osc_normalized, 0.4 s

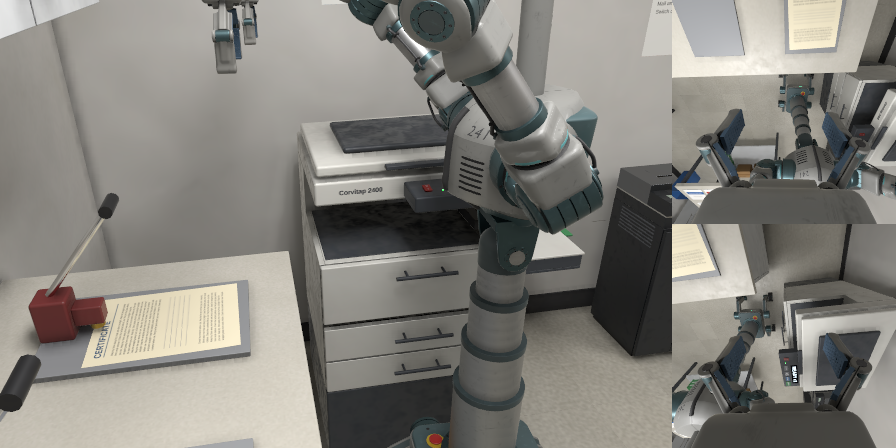R 501 -376 474, 0 0 -100, 0 -100 0, 96. L 500 163 517, 2 0 -100, 0 -100 0, 96. Base. Camera 418 971 662, -6 -89 -45, -100 9 -3

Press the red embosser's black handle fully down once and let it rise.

[0.000, 0.000, 0.000, 0.000, 0.000, 0.000, -1.00, 0.358, -0.219, -0.315, 0.015, -0.273, 0.028, -0.13, 0.000, 0.000, 0.000]
